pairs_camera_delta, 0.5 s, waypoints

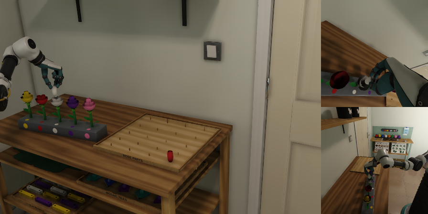R -485 -100 1575, 5 93 37, 69 -30 66, 12, tips 15 30 124, 24 57 125, 6 58 126, -10 42 60, -21 40 54. Base. Camera 693, -5 -93 -37

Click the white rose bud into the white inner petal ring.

position x=+0 y=+4 z=+1 rotation rx=-0.1 ry=+0.0 rz=+0.1 grip=-12 thumb thumb_x=+1 thumb_y=+6 thumb_z=-1 index index_x=-1 index_y=-3 index_z=-1 middle middle_x=-1 middle_y=-3 middle_z=-1 ring ring_x=+0 ring_y=+0 ring_z=+0 little little_x=+1 little_y=+0 little_z=+0 | base forward=+0 left=+0 turn_left=+0.0
